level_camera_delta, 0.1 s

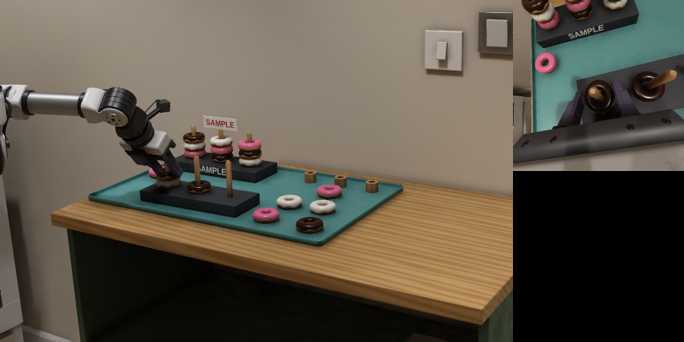R -228 556 1845, 35 79 51, 83 0 -56, 49. Camera 624, -1 29 96, 100 5 0

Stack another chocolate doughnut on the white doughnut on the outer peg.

R500500500500500500519
